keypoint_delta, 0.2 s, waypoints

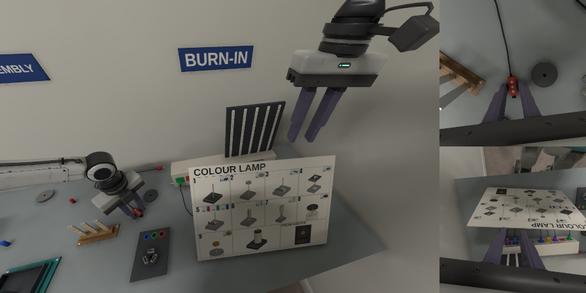R 191 207 275, -1 100 -1, -100 -1 -1, 32. L -311 548 253, 0 100 0, 53 0 85, 28. Base. Head 0 41. Camera 563, 0 66 75, 100 0 0

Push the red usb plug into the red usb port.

R500500500 L501481507499500501501500499 B500500500
